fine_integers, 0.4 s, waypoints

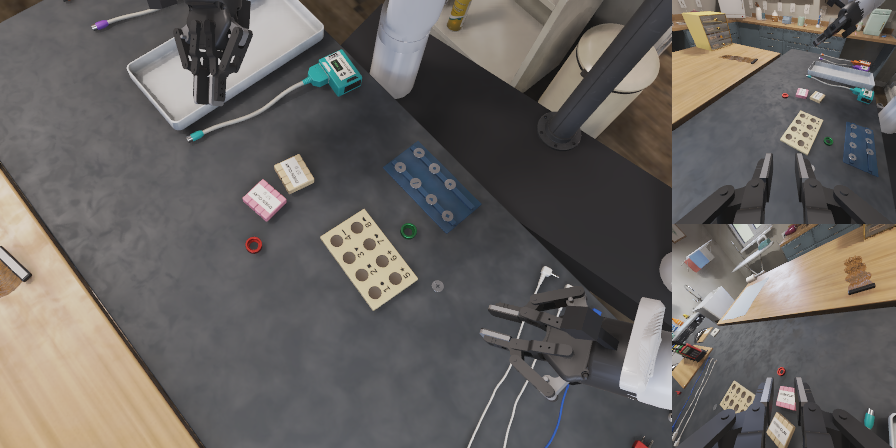R 430 -425 194, 70 46 -55, 17 -85 -50, 23. L 455 68 188, 17 -80 -58, -97 -23 4, 24. Camera 695 -47 819, -32 -18 -93, -61 79 6
43033,-42455,19430,-23646,640,-10435,2256,45489,6771,18752,18664,-14361,9273,2400

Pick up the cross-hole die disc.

49521,-27605,16899,-20204,1406,-6671,1507,42857,2950,11467,14641,-16529,8036,2398
